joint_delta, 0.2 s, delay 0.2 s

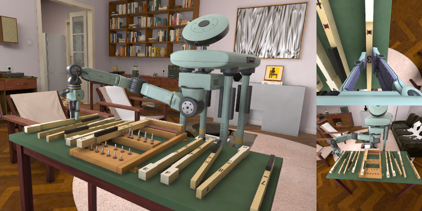R joints 80 103 -82 63 -82 103 -20, 650 -462 930, 0 1 -100, 9 -100 -1, 14. Torso joints 591. Base. Camera 1246 670 1229, -73 -66 -18, -67 74 4

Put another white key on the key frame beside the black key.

R487549526475528547503486
